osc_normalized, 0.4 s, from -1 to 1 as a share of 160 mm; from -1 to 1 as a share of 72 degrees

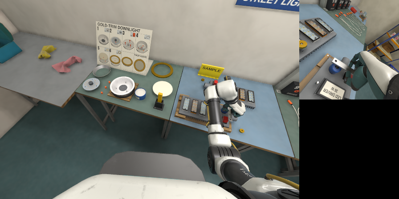R 438 -435 81, 0 0 -100, -24 -97 0, 5, tips 18 32 106, 19 60 108, 6 45 62, -10 43 56, -22 42 51. Base. Camera 65 0 709, 57 4 -82, 7 -100 0

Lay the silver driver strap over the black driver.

[0.119, 0.302, 0.009, -0.001, 0.001, -0.014, 1.00, 0.000, 0.000, 0.000, 0.000, 0.000, 0.000, 0.000, 0.000, 0.000, 0.000, 0.000, 0.000, 0.000, 0.000, 0.000, 0.000, 0.000, 0.000]
